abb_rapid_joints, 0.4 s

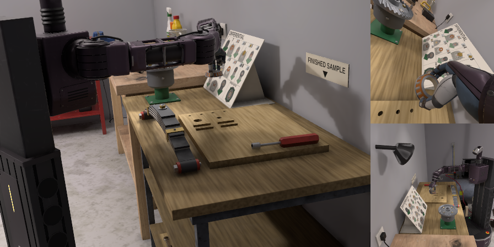R joints 88 25 -81 70 74 -61 18, 649 -49 167, 0 -1 -100, 88 48 0, 59, tips 12 4 104, 20 76 106, 5 76 105, -9 35 47, -18 35 43. Torso joints 644. Base. Camera -579 -1208 514, 64 70 -31, 72 -69 -7
MoveAbsJ [87.9,24.7,-81.2,69.6,74.0,-61.3,18.2], vmax, fine, tool0;
g_MoveTo 59.4;
Set_thumb [12.4,4.1,104.3];
Set_index [20.1,76.1,105.5];
Set_middle [4.7,76.1,105.2];
Set_ring [-8.7,35.0,47.4];
Set_little [-18.2,34.9,43.2];
Set_torso [644.1];
Set_base [0.0,0.0,0.0];

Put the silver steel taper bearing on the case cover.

MoveAbsJ [90.7,12.1,-76.0,58.7,82.1,-65.4,1.6], vmax, fine, tool0;
g_MoveTo 44.8;
Set_thumb [13.0,23.2,102.7];
Set_index [18.9,67.8,106.3];
Set_middle [4.8,66.5,104.2];
Set_ring [-8.9,35.2,47.2];
Set_little [-17.7,34.2,43.7];
Set_torso [645.8];
Set_base [0.0,-0.1,0.0];
